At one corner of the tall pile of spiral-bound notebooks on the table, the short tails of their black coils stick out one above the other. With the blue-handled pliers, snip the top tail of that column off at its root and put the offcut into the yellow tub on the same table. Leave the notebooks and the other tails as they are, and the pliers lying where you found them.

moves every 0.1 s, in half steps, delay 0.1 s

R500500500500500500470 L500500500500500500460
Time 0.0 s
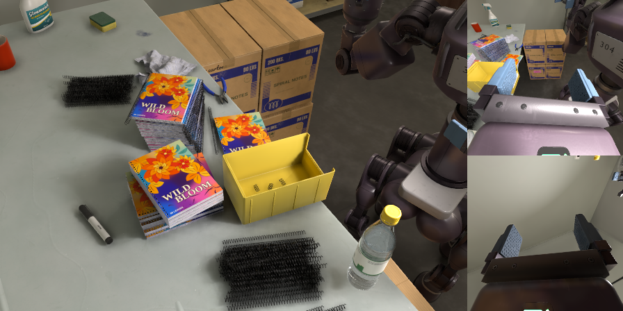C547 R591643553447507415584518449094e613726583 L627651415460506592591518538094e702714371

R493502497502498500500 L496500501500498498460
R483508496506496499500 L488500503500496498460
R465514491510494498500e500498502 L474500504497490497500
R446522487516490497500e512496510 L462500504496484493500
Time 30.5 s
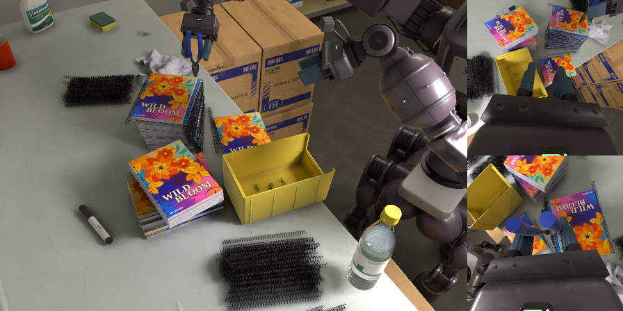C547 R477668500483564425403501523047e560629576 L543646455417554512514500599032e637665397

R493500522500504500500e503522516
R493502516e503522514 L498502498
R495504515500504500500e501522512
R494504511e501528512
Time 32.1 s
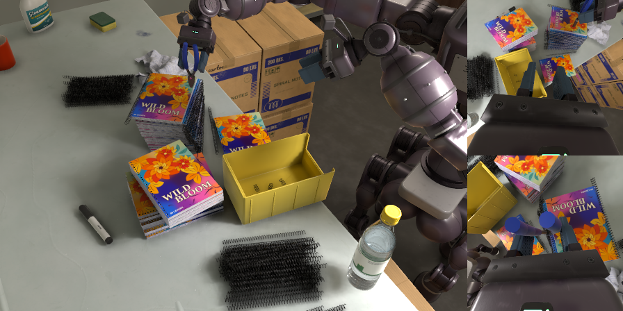C547 R474678495481563425403501524047e556653577 L544646455417554512515500599032e637665397

R500506455500496500500e484524473
R507504459500496500500
R505506458498496500500
R503510456500494500500
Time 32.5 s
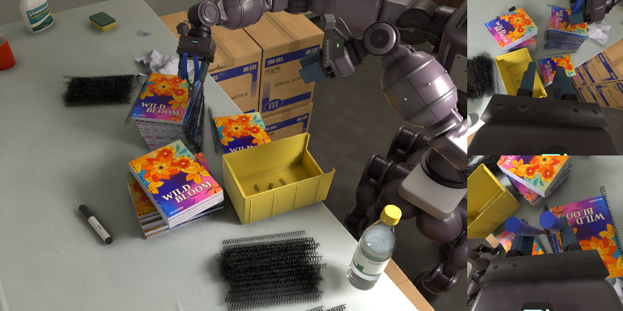C547 R475679486484564425402500521047e553658571 L544646455417554512515500599032e637665397

R503504458
R506496462500496500500
R507498466500496500500
R505500468500496500500
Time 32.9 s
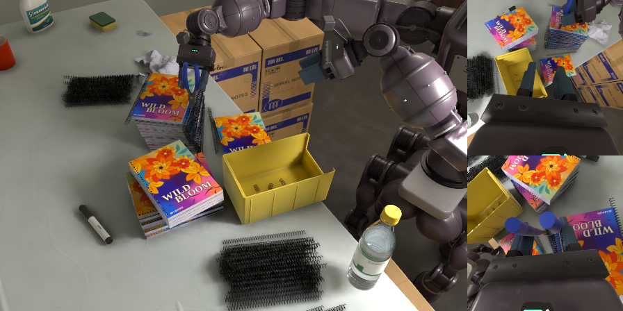C547 R476680477486564424402500518047e550661566 L544646455417554512514500599032e637665397

R504500470
R505496474498496500500
R504496481
R503498485500498500500
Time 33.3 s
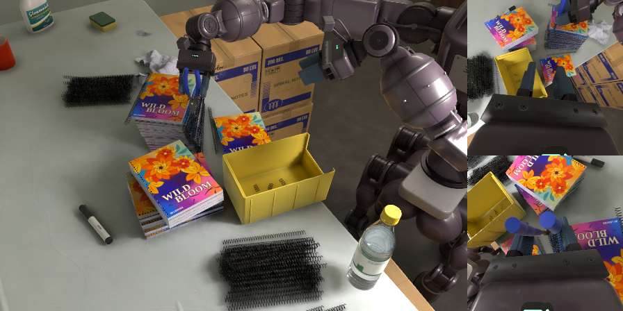C547 R477680471488563423401500515047e548663562 L543646455417554512514500599032e637665397

R502500489
R503498493
hold
hold
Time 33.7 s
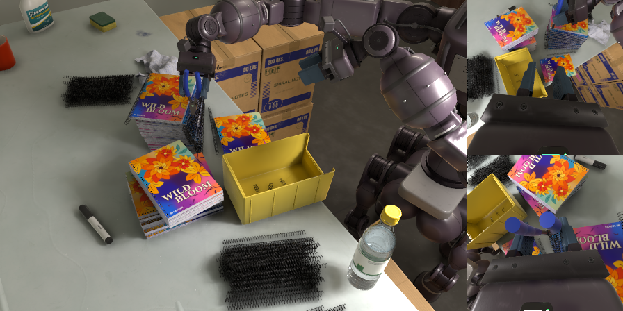C547 R477680469489563424401500515047e548663561 L543647455417554512514500599032e637665397

hold
R498504498
R493510495
R488518490
R485522487
R481524488
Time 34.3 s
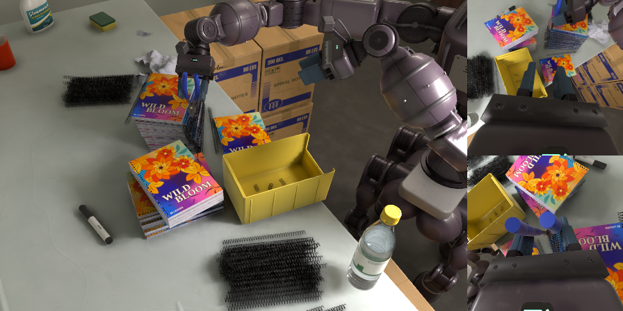C547 R476682468489564424401501515047e547665559 L543647455417554512514500599032e637665397

R479524490
R483520496
R487516499502500500500
R492510502
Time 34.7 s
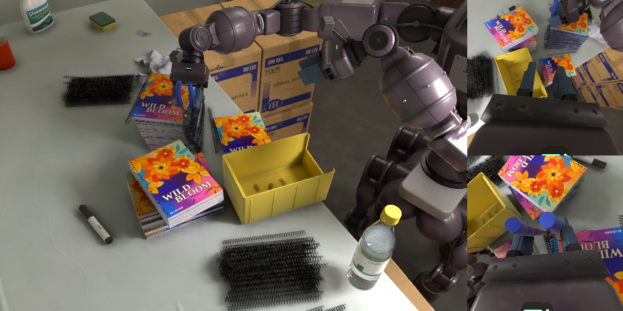C547 R472687466489563424401500515047e546669554 L543647455417554512514500599032e637665397

R494504501
hold
hold
R500500500
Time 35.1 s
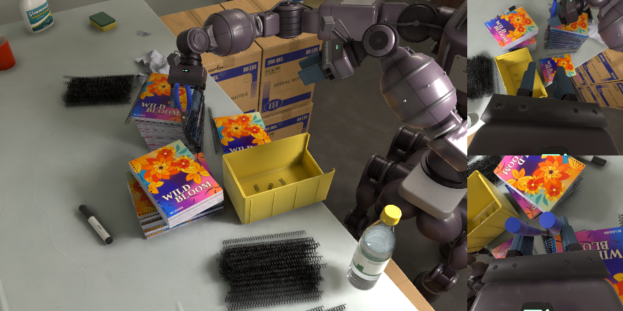C547 R471688466489564424401500515047e545669552 L543647455417554512514500599032e637665397

hold
hold
R502500498502500500500
R502502498504500499532
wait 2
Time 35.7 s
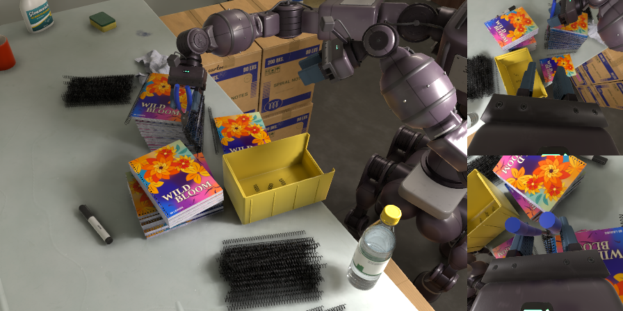C547 R471688466489565425401501515047e545669552 L543647455417554512514500599032e637665397

hold
R500500500
hold
hold
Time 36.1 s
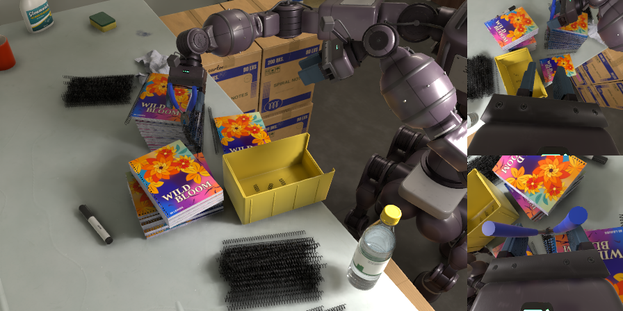C547 R471689466489566425401501515079e545669552 L543647455417554512514500599032e637665397

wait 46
R500500500
hold
R500502500
hold
hold
hold
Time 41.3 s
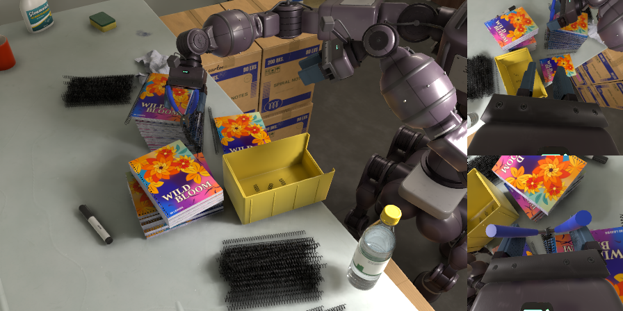C547 R471689466489565425401501515079e545669552 L543647455417554512514500599032e637665397

R500500502
R499500504
R499502504
R498506502
R500506500
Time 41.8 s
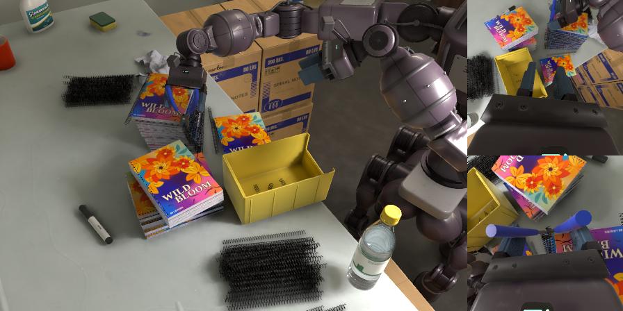C547 R471689466489565425401501515079e545669552 L543647455417554512514500599032e637665397

hold
hold
hold
R500502500
R500504500500500500495
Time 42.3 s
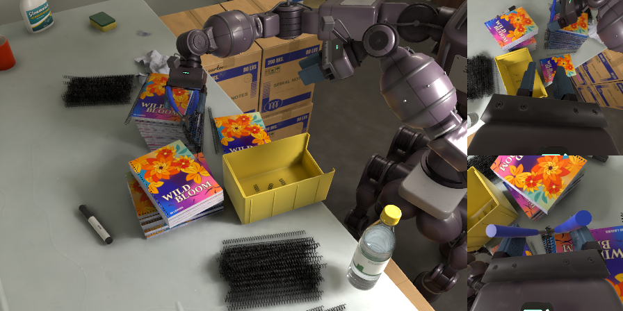C547 R471690466489565425401501515079e545670552 L543647455417554512514500599032e637665397

hold
R500500500500500500495
hold
hold
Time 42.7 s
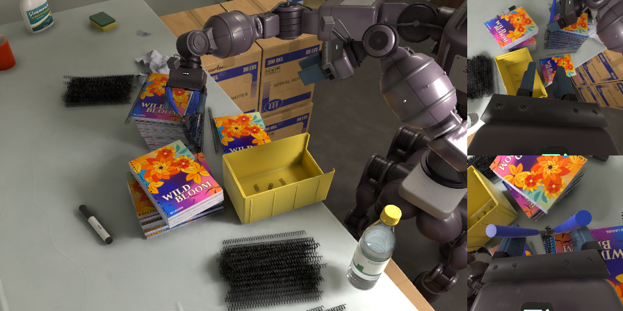C547 R471690466489566425401501515075e545670552 L543647455417554512514500599032e637665397

R500500500500500500495
hold
R500504500500500500495
hold
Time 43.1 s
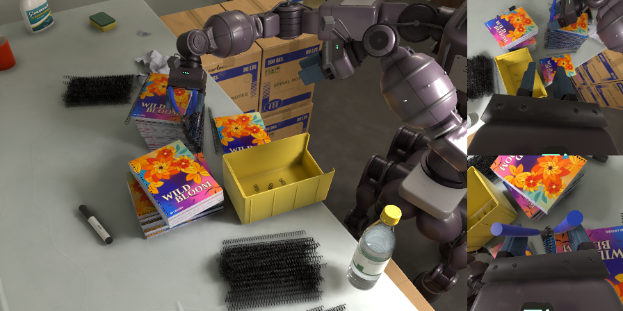C547 R471690466489565425401500515069e545670552 L543647455417554512514500599032e637665397

R500506500502500500495
hold
R500506500502500500495
R500506500500500498504
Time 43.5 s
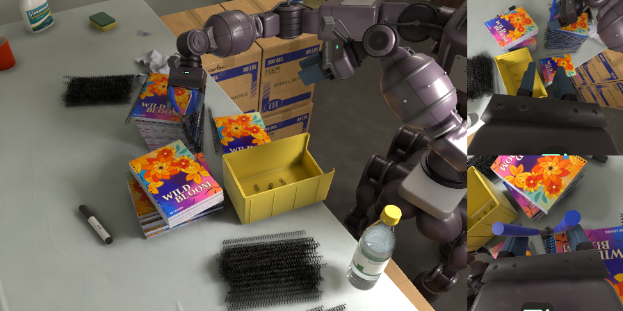C547 R471690466489565425401500514068e545669552 L543647455417554512514500599032e637665397

R500508500
R500512500502500498504
R500516500
R500518500
hold
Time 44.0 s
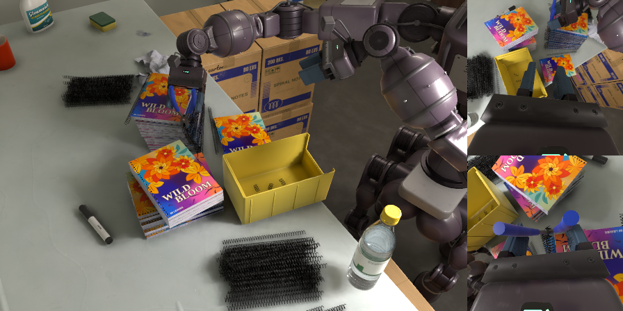C547 R471689467489565425401500514067e545670552 L544647455417554512514500599032e637665397

hold
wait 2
R500522498502502500490
R500526498
R498528500503500497500
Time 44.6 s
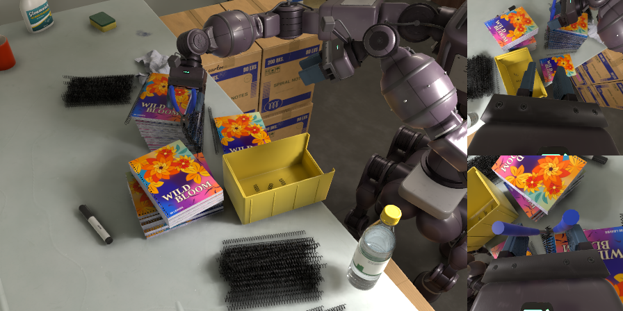C547 R471689467489564424401500515066e546670552 L544647455417554512514500599032e637665397

R498532500
hold
hold
hold
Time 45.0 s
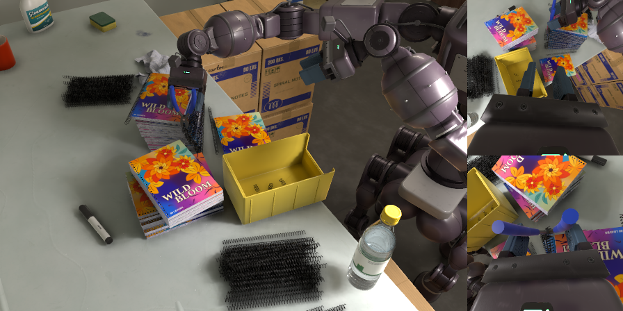C547 R471690467489564424401499514065e546670552 L544647455417554512514500599032e637665397

R498528500
R500524500
R500520500
R500516500
R498512500
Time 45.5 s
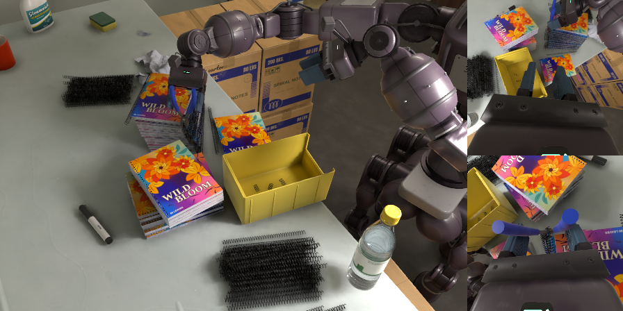C547 R471689467489564424401500514065e546670552 L544647455417554512514500599032e637665397

R500508500
hold
R500510500502500500490
R500506500502500500490
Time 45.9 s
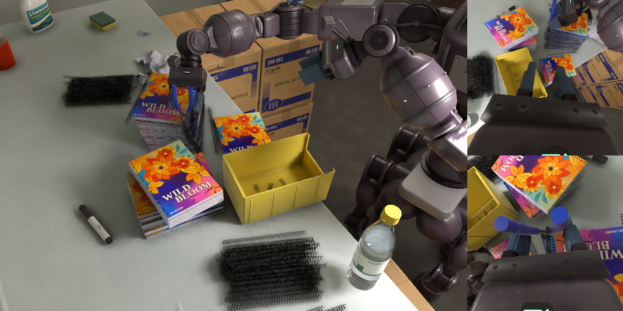C547 R471690467489565425401500514057e545670552 L543647455417554512514500599032e637665397

R500506500502500500490
R500506500502500498490
hold
R500510498500500500490
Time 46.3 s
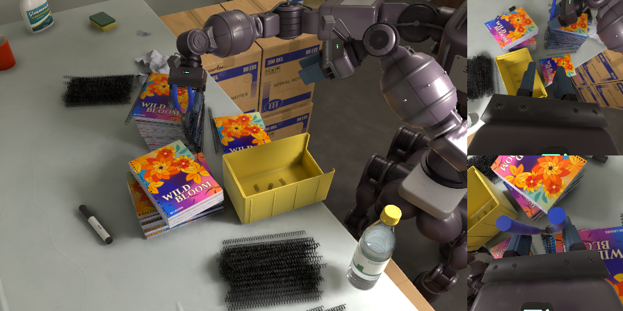C547 R471689467489565425401500514048e545670552 L544646455417554512514500599032e637665397

R500510498500500500490
R500510500502500500490
R500510500502500500490
R500510500502500500490
R498508500
R498504500
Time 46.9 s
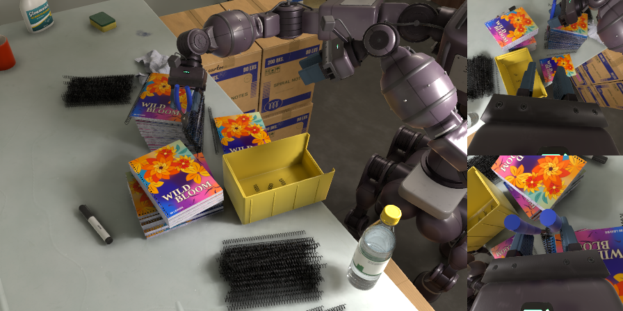C547 R471689467489565425401500515047e545670552 L544646455417554512514500599032e637665397

R498498500502500498532
R498496500
R500496498500500500500
hold
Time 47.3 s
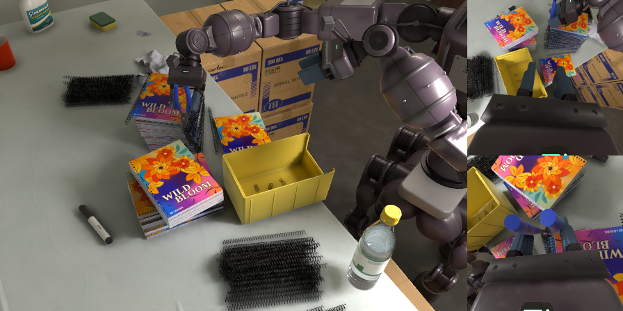C547 R470689467490566425401501515047e545669552 L543647455417554512514500599032e637665397

hold
hold
R500502500500500500497
hold
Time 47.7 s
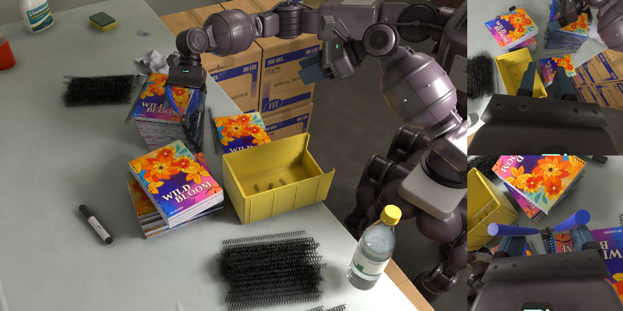C547 R471689466489566425401501515079e545669552 L543646455417554512514500599032e637665397

hold
R500502500500500500496
hold
R500502500500500500503
hold
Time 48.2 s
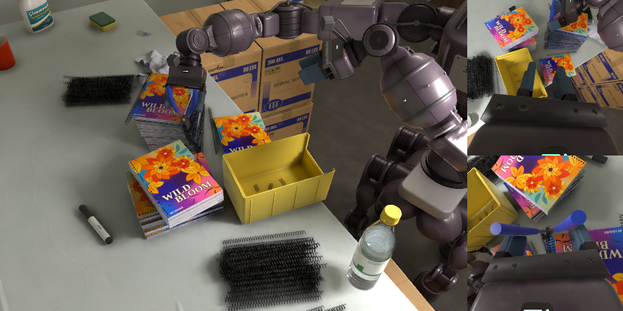C547 R471689466489566425401500515076e545669552 L543646455417554512514500599032e637665397

hold
R498502500
R497502503
R497504503
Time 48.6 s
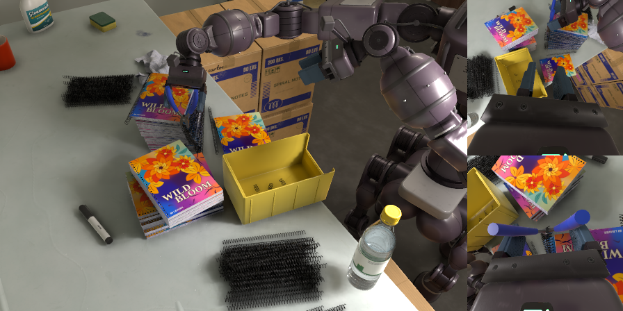C547 R471689466489566425401500515079e545669552 L543646455417554512514500599032e637665397

R498508500
R500512500
R500512500
hold
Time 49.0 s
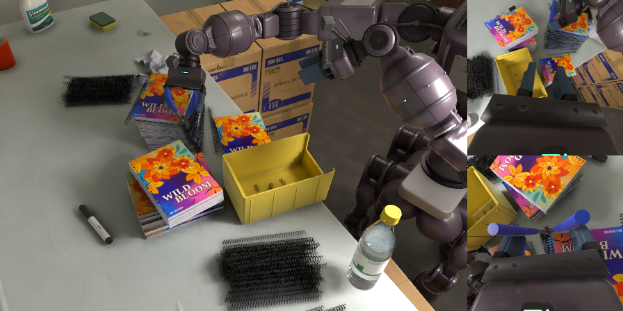C547 R470690467489566425401500515079e545670551 L543647455417554512514500599032e637665397

R500502500
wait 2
R500502500500500500495
R500504500500500500490
R500504500500500500490
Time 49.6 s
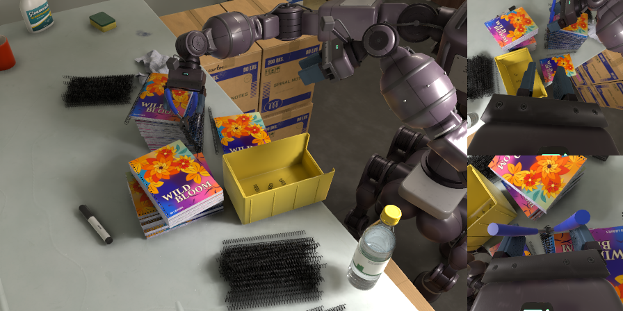C547 R470691467489566425401501514079e545671551 L543647455417554512514500599032e637665397

R500504500500500500490
R500504500500500500490
R500506500500500500496
hold
R500508500
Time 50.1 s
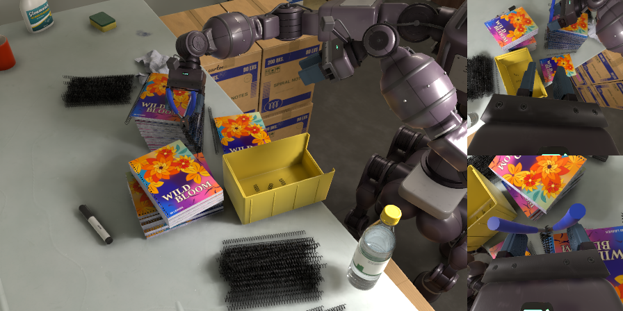C547 R470691467489565425401500515071e545671552 L543647455417554512514500599032e637665397

hold
hold
hold
hold
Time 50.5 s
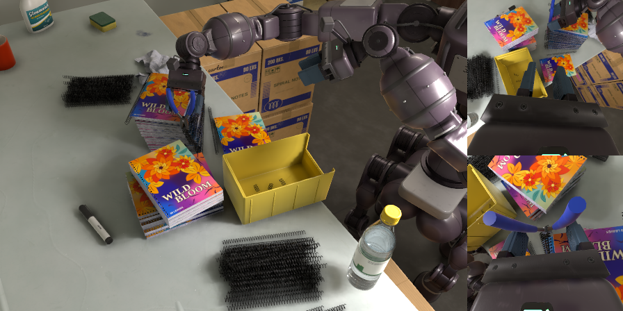C547 R470692467489565425401500514068e546671552 L543647455417555512514500599032e637665397

hold
hold
hold
hold
L500500500
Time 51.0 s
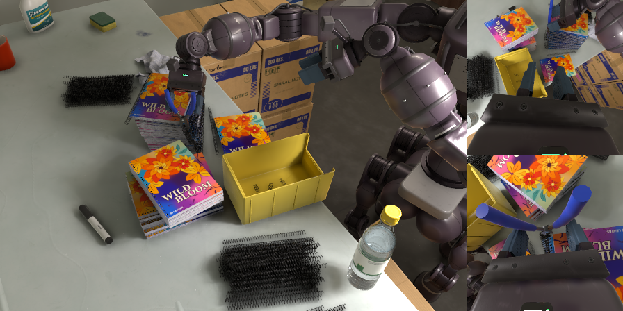C547 R470692467489565425401500514067e546671552 L543647455417554512514500599032e637665397

R500498500
R500494502496500501500
R501490504494500501500
R502486508492500502500
R500486508490500502496
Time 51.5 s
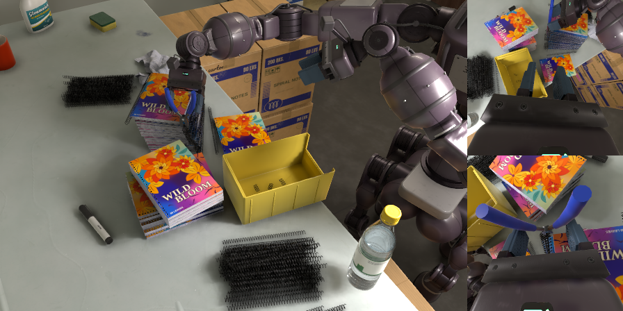C547 R470691467489564424401500514067e546671552 L543647455417554512514500599032e637665397

R499490506490500500500
R501494504494500499500
R500496502496500501500
R500498500498500500496
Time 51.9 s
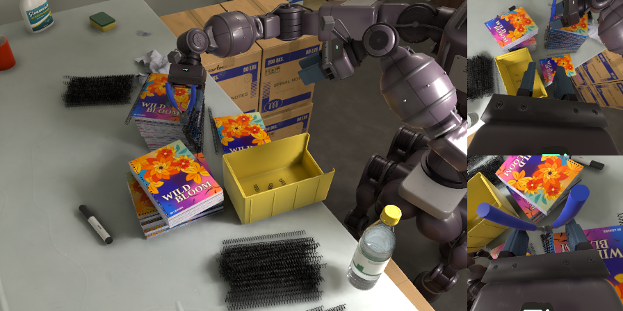C547 R470689468489559420401501514064e547672554 L543647455417554512514500599032e637665397

R500500500500500500500
R500500500500500500496
hold
R500500500500500500496
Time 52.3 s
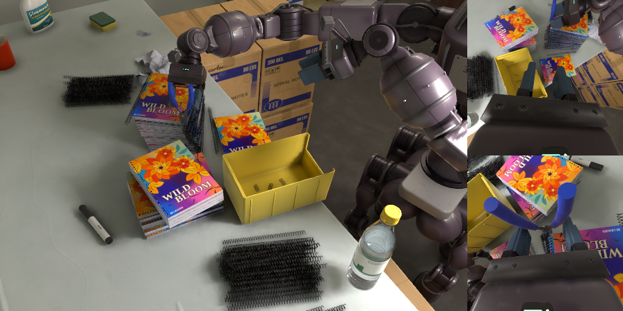C547 R470688468489558420401501514058e547672554 L543647455417554512514500599032e637665397

hold
R500500500500500500496
hold
R500500500500500500496
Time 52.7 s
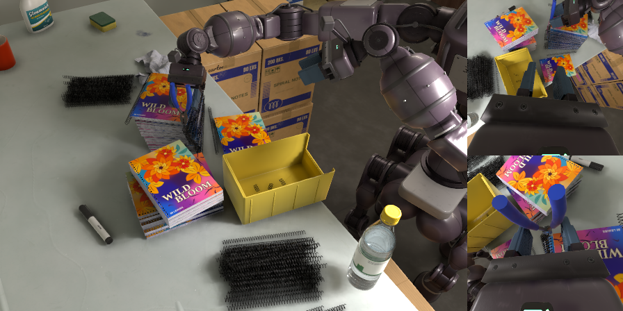C547 R470689468489558420401501514051e547672554 L543647455417554512514500599032e637665397

R500500500
R500500500500500500496
R504494499
R508486498500500500496
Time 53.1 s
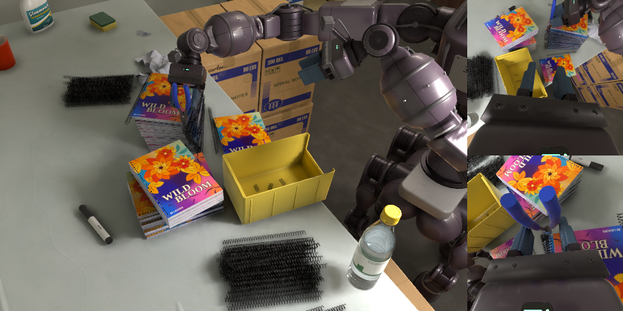C547 R470689468489559420401501514046e547672555 L543647455417554512514500599032e637665397

R516476497500500502500
R523468495
R539464491501500506500
R552462486502500510496
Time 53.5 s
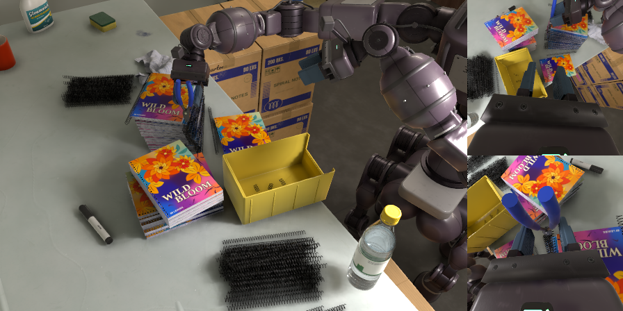C547 R474683468488559420401500515044e548669559 L543647455417554512514500599032e637665397

R566466481503500516500
R575470477502498520500e520450551
R583474475502498520500e518444545
R585474475502498520500
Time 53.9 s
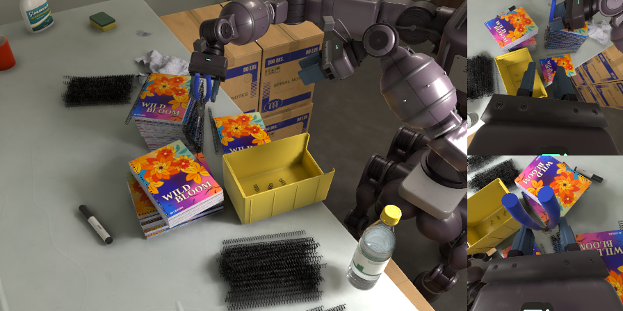C547 R486678465482559421402489515044e550662566 L543647455417554512514500599032e637665397

R585474475505500521500
R585474475505500521500
R585476475504498518500
R585480477503498514500
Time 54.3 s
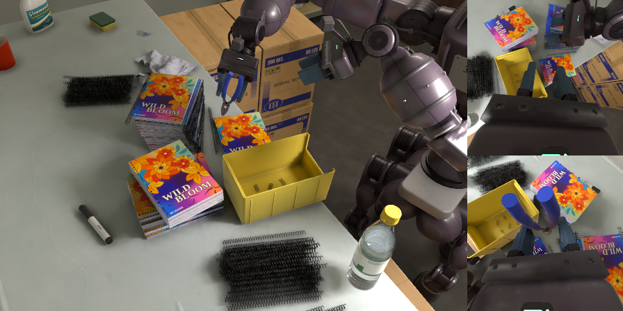C547 R503672460473557423405474514044e554648573 L543647455417554512514500599032e637665397

R576486481502498510500
R566490485500500508500
R549496491
R532500495
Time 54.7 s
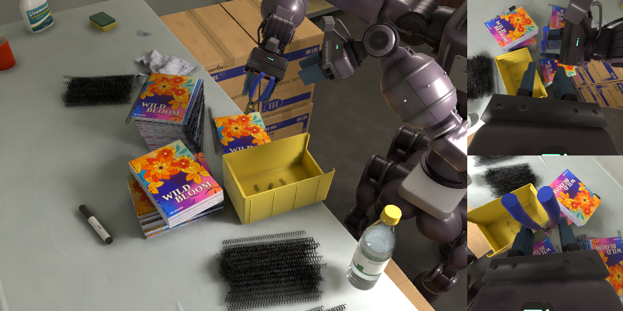C547 R520669456469556423407466513044e557638575 L543647455417554512514500599032e637665397

R514500497
hold
R500498500
hold
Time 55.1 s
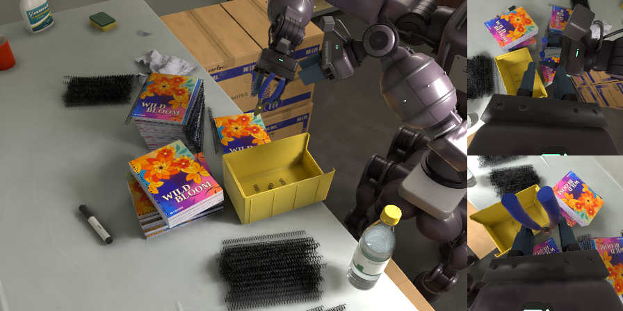C547 R524669455468556423407465513044e557639576 L543647455417554512514500599032e637665397

hold
L496504499
L489508498502500502500
L481514498504500501500
L475518497506500501500
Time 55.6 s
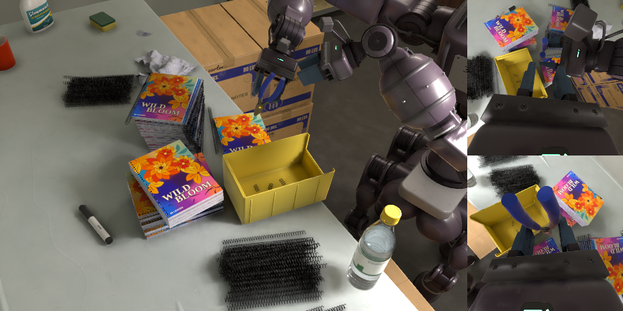C547 R524669455468556423407465513044e557639576 L542647455417554513514499599032e637665397

L469520499507500503500
L467522499
L469520501502500502500
L474516504
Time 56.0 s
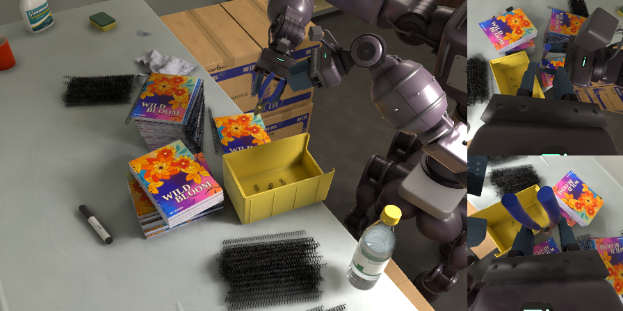C547 R524669455468556423407465513044e557639576 L536651454416553515514495599032e636668399

L482510504
L488506503
hold
L498502500
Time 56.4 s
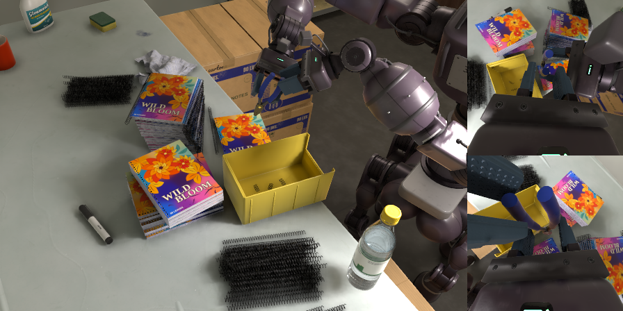C547 R524669455468556423407465513044e557639576 L532654455416552515514495599032e635668402

hold
L500500500500500500468
hold
hold
hold
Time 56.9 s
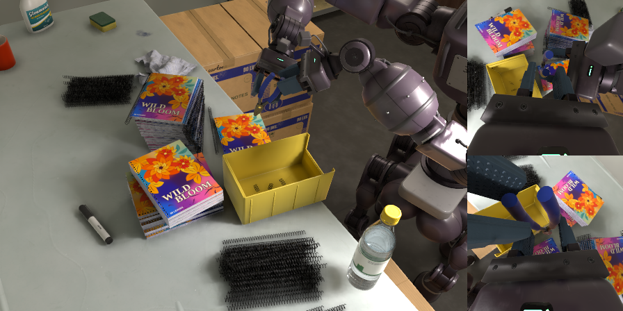C547 R524669455468556423407465513044e557639576 L532654455416552515514495599029e635668402

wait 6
R500500500500500500540
R500500500500500500540
R500500500500500500540
R500500500500500500540
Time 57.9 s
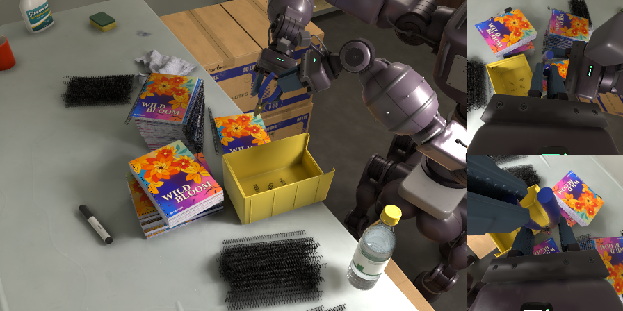C547 R524669455468556423407465513044e557639576 L532654455416552515514495599011e635668402

R500500500500500500540
R504498499500498500536
hold
hold
